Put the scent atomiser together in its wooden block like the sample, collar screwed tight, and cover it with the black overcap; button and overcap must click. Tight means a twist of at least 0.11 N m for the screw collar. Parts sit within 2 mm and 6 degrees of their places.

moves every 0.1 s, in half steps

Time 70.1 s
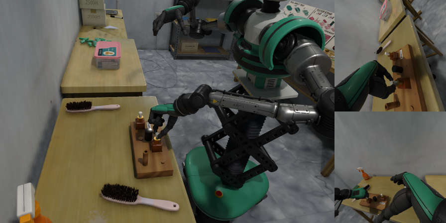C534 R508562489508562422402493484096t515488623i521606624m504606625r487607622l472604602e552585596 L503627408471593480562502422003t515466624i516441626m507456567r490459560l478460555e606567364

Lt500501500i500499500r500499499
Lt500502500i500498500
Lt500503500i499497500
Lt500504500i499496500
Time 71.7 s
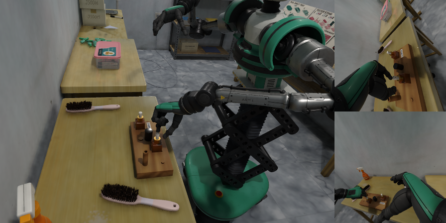C534 R508562489508562422401493484096t515488623i521606624m504606625r487607622l472604602e552585596 L506623405471593480562502422010t515471624i515435626m506457574r490460566l479461560e609557363

hold
hold
L501504501
L501510501
L501514501
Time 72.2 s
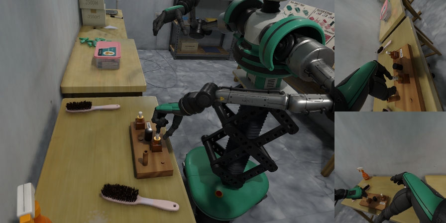C534 R508562489508562422402493484096t515488623i521606624m504606625r487607622l472604602e552585596 L506624405471593480562503422010t515471624i515435625m507457574r490460566l479461560e609557363

L500512500
L501514499
L503518497
L503520497i500499500
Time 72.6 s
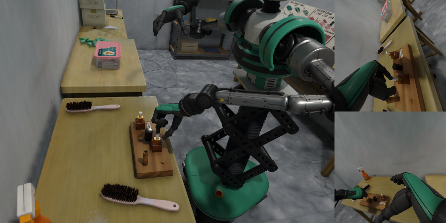C534 R509562489508562422402493484096t515488623i521606624m504606625r487607622l472604602e552585596 L506624406469593480562504422010t515471624i515436625m507457574r490460566l479461560e609558363

L503524497
Li500498501
hold
hold
L504510496i499496501
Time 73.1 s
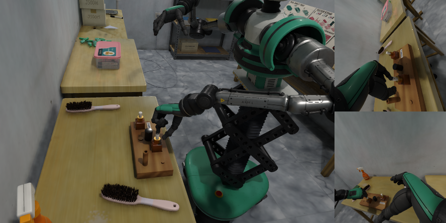C534 R509562489508561422402493484096t515488623i521606624m504606625r487607622l472604602e552585596 L506625406469593480562504422009t515471624i515437625m507457574r490460566l479461560e609558363

L504498496i499496502
L501486496i500496501
L501478499
L501480501i500501500
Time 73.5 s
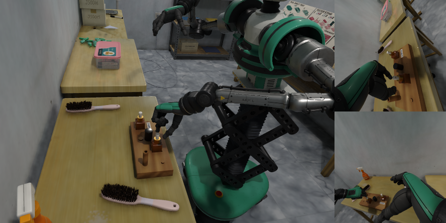C534 R508562488509562422401493484096t515488623i521606624m504606625r487607622l472604602e552585596 L506622405471594480562503422011t515471624i515433626m507457574r490460566l479461560e609556363

hold
Li500502499
hold
L499500501t500502500i500499499
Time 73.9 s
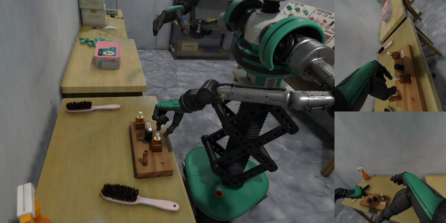C534 R508562489508562422402493484096t515488623i521606624m504606625r487607622l472604602e552585596 L507621405471594480562502422010t515471624i515435625m507457574r490460566l479461560e609555363

L490498513500496500500t501508500i500492500
L479498530500490497500t501509500i500491500
L460500556500482497500t500507500
L447502572500476497500
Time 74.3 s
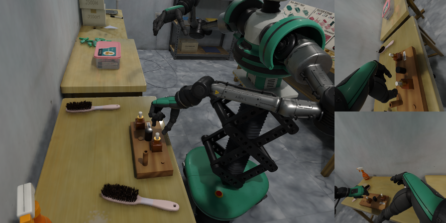C534 R509562489508562422402493484096t515488623i521606624m504606625r487607622l472604602e552585596 L502621411474594478567502426023t515480624i515427625m507457574r490460566l479461560e605569365

L452514565501480499500
L466528545500486500500
L484538524
L496534510
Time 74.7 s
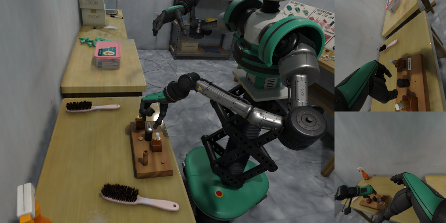C534 R508562489508562422401493484096t515488623i521606624m504606625r487607622l472604602e552585596 L495626421477594476575501434024t515481624i515426625m507457574r490460566l479461560e595586372

L500522500
L501510499500500500500
hold
hold
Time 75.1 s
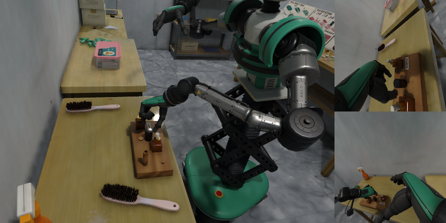C534 R508562489508562422402493484096t515488623i521606624m504606625r487607622l472604602e552585596 L495629421477594476575501434024t515481624i515426625m507457574r490460566l479461560e595587372

hold
L500508500
L500518500499498501500
L500526500
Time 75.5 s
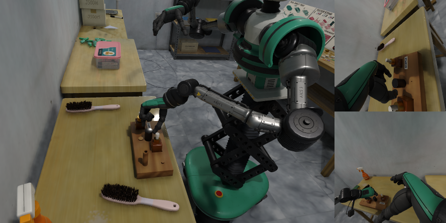C534 R508562489508562422402493484096t515488623i521606624m504606625r487607622l472604602e552585596 L495631421477594475575501434024t515481624i515426625m507457574r490460566l479461560e595588372

L500526500
L500522500
L501518499
hold
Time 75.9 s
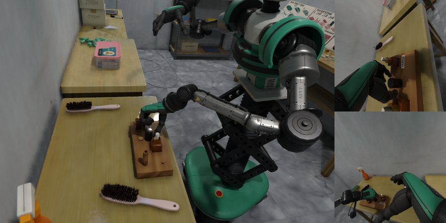C534 R508562489508562422401493484096t515488623i521606624m504606625r487607622l472604602e552585596 L495636421477594475576501434024t515481624i515426625m507457574r490460566l479461560e596589373

hold
hold
Lt500494500i500504500
L500500500
Li500504500
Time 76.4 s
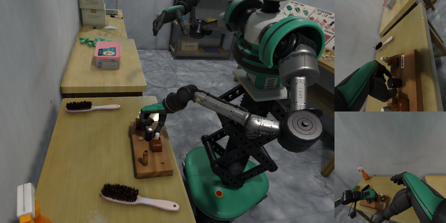C534 R508562489508562422402493484096t515488623i521606624m504606625r487607622l472604602e552585596 L495636421477594475576501434018t515476624i515429625m507457574r490460566l479461560e596589373

Lt500496500i500504500
hold
Lt500499500i500501500
Lt501493498i501507498m500500499r500499498l500500499
Lt501486497i501513497m500500497r500500497l500500497
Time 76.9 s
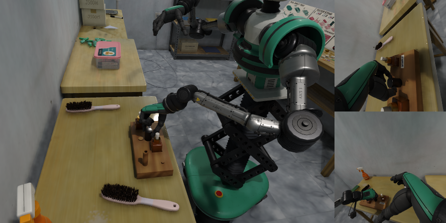C534 R508562489508562422402493484096t515488623i521606624m504606625r487607622l472604602e552585596 L495636421477594475576501434013t515473624i516432625m507457573r490460565l479461559e596590373

Lt501484496i502515496l501500497
Lt501484496i502515496m500500497r500500497
Li502515496m500500497r500500497l501499497
Lt502486496i502514496m500500497
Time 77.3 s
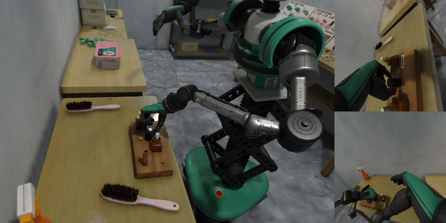C534 R508562489508562422402493484096t515488623i521606624m504606625r487607622l472604602e552585596 L495636421477594475576501434012t515472624i515433625m507457569r491460561l479460555e596590373

Lt501487497i501513497m500500497r500500497l500500498
Lt501488497i501512497m500500497r499500497l500500498
Lt501489497i501511497m500500497l500500498
L501492501t501490498i501509498m500500497r500499498l500499498
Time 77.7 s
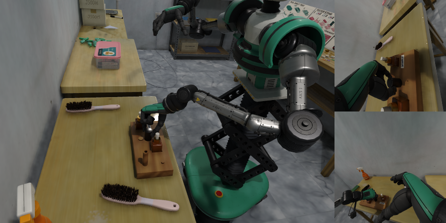C534 R508562489508562422402493484096t515488623i521606624m504606625r487607622l472604602e552585596 L495636421477594475576501434013t515472624i515433625m507456566r490460558l479460553e596590373

L501482501t501492498i501508498
L500460500m500499498r500499499l500499499
L500436500t501492498i501507499r499499499
L504418496500502500500t501493498l500499499
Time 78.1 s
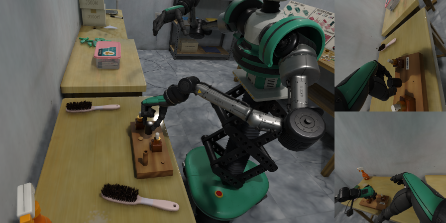C534 R508562489508562422402493484096t515488623i521606624m504606625r487607622l472604602e552585596 L495626421477594475575501434013t515472624i515432625m507456563r490459557l478459552e595587372

L510410484501504499500r500498499
L524428465501510499500
L541460439500520500500i501506499m500500501r500499500l500500501
L543494438500522500500t500494499
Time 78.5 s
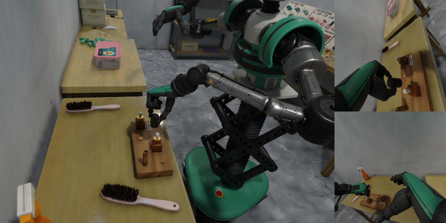C534 R508562489509562422402493484096t515488623i521606624m504606625r487607622l472604602e552585596 L501614412474594477568501427014t515472624i515432625m507456564r490457556l478458551e601574366

L527512459501514501500i501507498r500500501
L510518482
hold
L500504497499500499500t501492499
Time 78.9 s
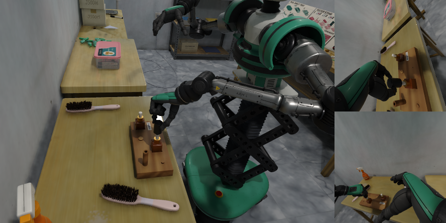C534 R508562489508562422401493484096t515488623i521606624m504606625r487607622l472604602e552585596 L503617409473594479565502424014t514473624i515433625m507455564r490457557l478458552e606565364

Lt501491498i501507499
Lt501490498m500500499r500500499l501500499
Lt501492498
Lt501494498i501507498
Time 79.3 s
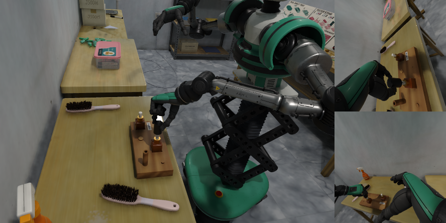C534 R508562489508562422402493484096t515488623i521606624m504606625r487607622l472604602e552585596 L503617408473594478565501424013t515472624i515432625m507455563r490457556l479458551e606565364

L501504501t501496499i501505499m500500501r499500501l500500501
L503510500t501496499i501504499m500500502l500501502
L503520500500500497500t501493499i501506499m500500503r500501502
L501526499t501491498i501508498m500500501r501500500
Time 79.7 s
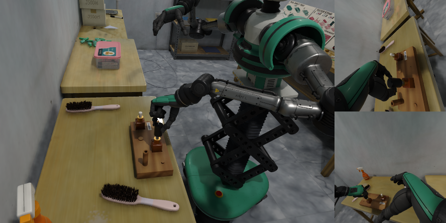C534 R508562489508562422402493484096t515488623i521606624m504606625r487607622l472604602e552585596 L504620408474594478565501424014t515473624i515432625m507456566r490458558l478459553e606566364

L500528500i501509498m500500499r500499499l500499499
L500522500t501491498m500500498
L500514500r499499498l500499498
L500510500i501508498m500499498
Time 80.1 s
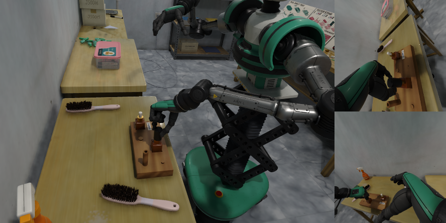C534 R508562489508562422402493484096t515488623i521606624m504606625r487607622l472604602e552585596 L503624408474594478565501424013t515473624i515433625m507456564r490457556l478458551e606568364

L500508500
Lt501492498
hold
Lt501491498
Lt501489498i501508498
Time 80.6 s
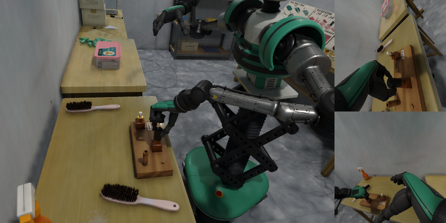C534 R508562489508562422402493484096t515488623i521606624m504606625r487607622l472604602e552585596 L503624408474594478565501424014t515473624i515433625m507455562r490457556l478458551e606569364

L500500500t501488497i501509498
L500496500
Lt501489497
L499500501t501490498
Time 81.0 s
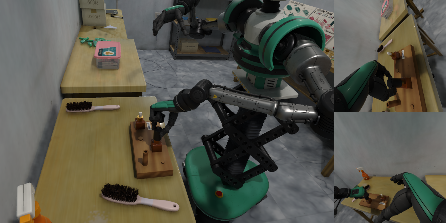C534 R508562489508562422401493484096t515488623i521606624m504606625r487607622l472604602e552585596 L503624408474594478565501424014t515472624i515433625m507455562r490457556l478458551e606568364

L499506501
L500510500t501491498i501509498
Li501508498
Lt501492498i501507498
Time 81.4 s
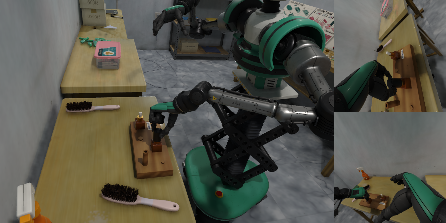C534 R508562489508562422402493484096t515488623i521606624m504606625r487607622l472604602e552585596 L503625408474594479565501424014t515473624i515433625m507455562r490457556l478458551e606569365

L501500501i501507499m500501501
Lt501493499r500500501l501500501
Lt501492498i501508498
L500502500
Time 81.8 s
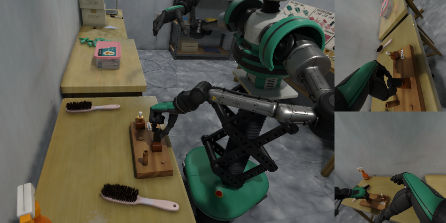C534 R508562489508562422402493484096t515488623i521606624m504606625r487607622l472604602e552585596 L503626409474594478565501424013t515473624i515433625m507456563r490457557l478458552e606569365

L500504500t501494499i501506499m500500501
L500506500i501505499r500501501l500501501
L500508500t501492499i501507499
L500506500t501493498
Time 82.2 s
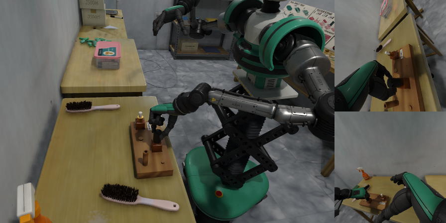C534 R508562489508562422402493484096t515488623i521606624m504606625r487607622l472604602e552585596 L503627408474594478565501424014t515473625i515433625m507456564r490458558l478459553e606570365

Lt501494499i501506499
Lt501495499i501505499m500500501
Lt501496499i501504499m500500502r500500501l501500501
Li500503499m500501503r500501502l501501502
Lt500498500i500502500m500500501r500500501l500500501
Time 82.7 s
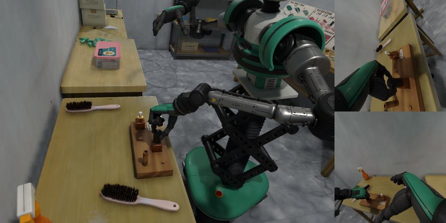C534 R508562489508562422402493484096t515488623i521606624m504606625r487607622l472604602e552585596 L503627408474594478565501424014t515473624i515432625m507456567r490459559l479460554e606570365

Lt500499500i500501500m500500498r500500499l500500499
Lt500501500i500499500m500500498
Lt500502500i500498500m500500499l500500499
Lt500502500i500498500
Lt500503500i500497500
Lt500504500i500497500m500500503r500500502l500500502
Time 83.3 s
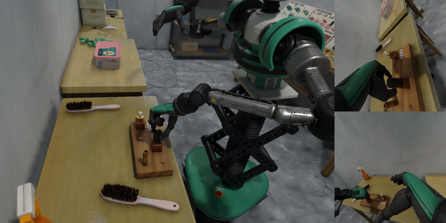C534 R508562489508562422401493484096t515488623i521606624m504606625r487607622l472604602e552585596 L503627408474594478565501424019t514476625i515429625m507456565r490458558l478459553e606570365

Lm500500506l501501504
Lt501502500m499500506r500503504l501500503
L500500500m499500506r500502504l500500503
L500494500l500500502
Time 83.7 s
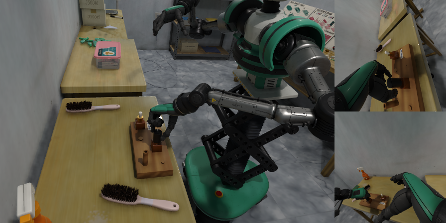C534 R508562489508562422402493484096t515488623i521606624m504606625r487607622l472604602e552585596 L503627408474594478565501424022t515479625i515427626m506456572r490461563l478460557e606570365

L500484500m500500502r500500502
L501472499m500500501r500500502l501500501
L506464497l501500501
L511468489m500500501
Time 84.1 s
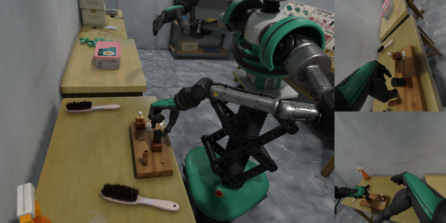C534 R508562489508562422402493484096t515488623i521606624m504606625r487607622l472604602e552585596 L504621408474594478565501424022t515479625i515427626m506457574r490461565l479460559e606567364

L520480477r500499501l500501501
L524494476
L518502482
L510506490500500500500
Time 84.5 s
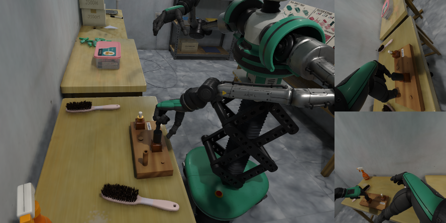C534 R508562489508562422402493484096t515488623i521606624m504606625r487607622l472604602e552585596 L508621404474594478565501424022t515479625i515427626m506457574r490460566l478461559e609554363

hold
hold
hold
L500506500
L500512500
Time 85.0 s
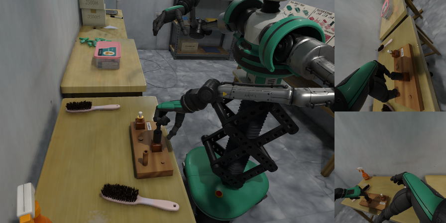C534 R508562489508562422402493484096t515488623i521606624m504606625r487607622l472604602e552585596 L508621404474594478565501424022t515479625i515427626m506457574r490460566l478461559e609553363

L500514500
L500512500
L501516499
L503522497
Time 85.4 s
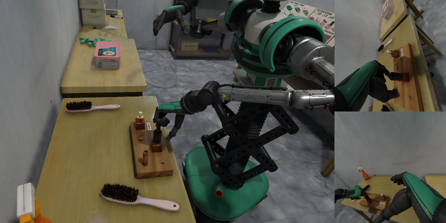C534 R509562489508562422402493484096t515488623i521606624m504606625r487607622l472604602e552585596 L508622404473594479565502424021t515479625i515428625m506457574r490460566l478461559e609554363

L503526497
L503528497i501498501
L504528496i501497501
hold
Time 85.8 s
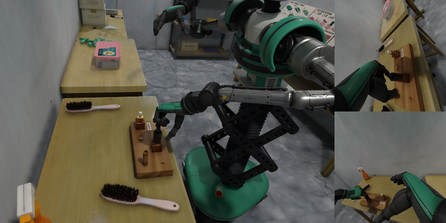C534 R509562489508561422402493484096t515488623i521606624m504606625r487607622l472604602e552585596 L507623404471593479565503424021t515479625i514430624m506457574r490460566l478461559e609554363

Li501495502
hold
Li502494502
L503518494
L504506496t500502500i502491502
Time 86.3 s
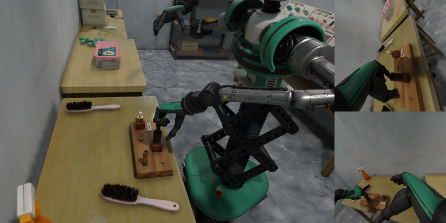C534 R509562489508562422402493484096t515488623i521606624m504606625r487607622l472604602e552585596 L508623404471594479565503424021t515479625i515429625m506457574r490460566l478461559e609554363

L506492497t500508500i502484501
L508476500t500511500i502479500
L520454506
L534438511i499499500
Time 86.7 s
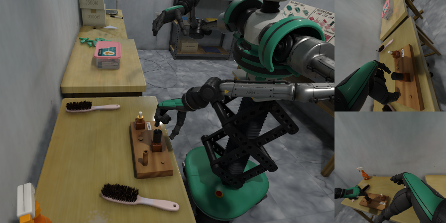C534 R508562488509562422401493484096t515488623i521606624m504606625r487607622l472604602e552585596 L509618404474594479565501424041t515489625i517409626m506456574r490460566l478461559e610546363

L542434514i498506500
L541436513500500500500t500501500i498507500
L531452509
L520468506
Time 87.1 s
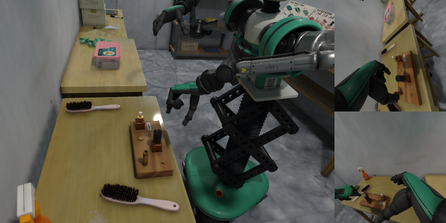C534 R508562489508562422402493484096t515488623i521606624m504606625r487607622l472604602e552585596 L518606407474594478565501424040t515491625i515415626m506456574r490460566l478461559e617528368

L510486504
hold
hold
hold
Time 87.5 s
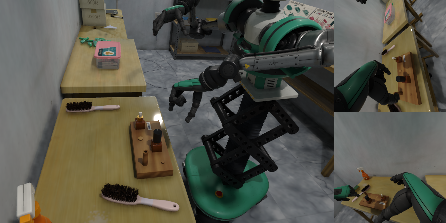C534 R508562489508562422402493484096t515488623i521606624m504606625r487607622l472604602e552585596 L519604407474594478565500424040t515491625i515416626m506456574r490460566l478461559e618527369

L492510497t500496500i500505500
L480524494t500490500i500510500
L465546490t500490500i500511500
L456560487t500498500i500503500
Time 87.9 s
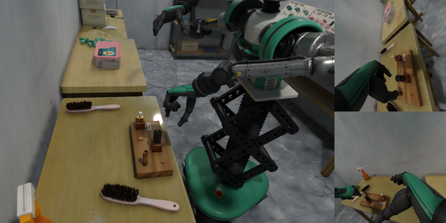C534 R508562489508562422401493484096t515488623i521606624m504606625r487607622l472604602e552585596 L514610406474594478565500424026t515482625i515425626m506456574r490460566l478461559e614533366

L459560487t500492499i501508499m500500498r500500498l501500499
L470552490t500498500i500502500m500500501r500500501l501500500
L483540494t500497499i500505499m500500501r500500501
L493528499t500501500i500498500m500500501l500500501
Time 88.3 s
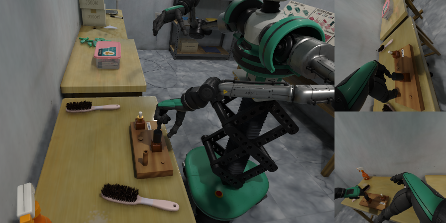C534 R508562489508562422401493484096t515488623i521606624m504606625r487607622l472604602e552585596 L508620404474594479565501424021t515479624i515429625m506457574r490460566l479461559e609551363

L500514500
L500506500
hold
hold
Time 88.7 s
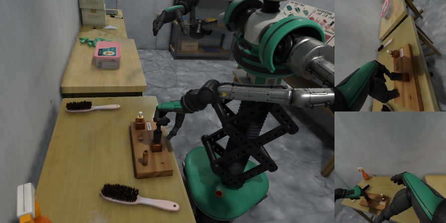C534 R508562489508562422402493484096t515488623i521606624m504606625r487607622l472604602e552585596 L508622404474594478565501424023t515480624i516427625m506457574r490460566l479461560e609553363

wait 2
L501502499
L500508497
L500510497
L501512499
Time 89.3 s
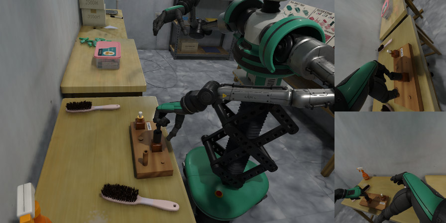C534 R509562489508562422402493484096t515488623i521606624m504606625r487607622l472604602e552585596 L508622404473594479565501424022t515480624i515428625m506457574r490460566l479461560e609553363

L501516499i499500500
L501518499
L503522497i500499501
L501526496499500496500
